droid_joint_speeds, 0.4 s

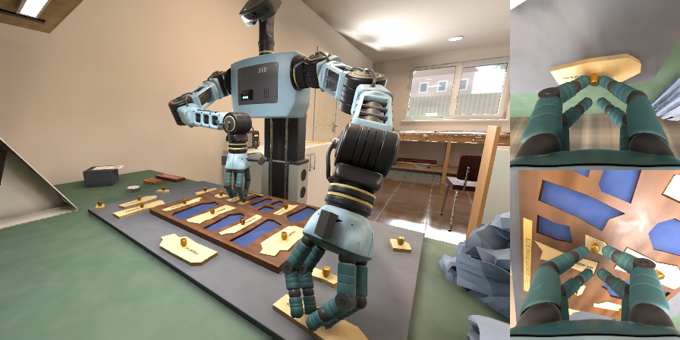R joints 63 -2 -96 85 63 -84 68, 340 101 58, 0 -1 -100, 93 37 -1, 17, tips 18 -16 131, 19 17 131, -19 10 128, -19 -11 128. L joints 57 48 -69 40 -87 45 61, 623 485 47, 46 -9 -89, 19 98 0, 10, tips 19 12 132, 19 -14 131, -19 -12 131, -19 11 131. Torso joints 766. Base. Camera 866 580 281, -77 -60 -20, -62 79 0

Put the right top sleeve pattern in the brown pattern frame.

[0.28, 0.29, -0.15, 0.19, 0.09, 0.02, -1.03, 0.82, 0.000, -0.003, 0.000, 0.000, 0.000, 0.000, 0.000, 0.015, 0.005, 0.000, -0.013, 0.005, 0.08, 0.23, -0.05, 0.39, -0.11, 0.09, 0.27, 1.00, 0.000, -0.027, -0.012, 0.000, 0.032, -0.017, 0.000, 0.030, -0.016, 0.000, -0.033, -0.016, -0.001, 0.000, 0.000, 0.000]
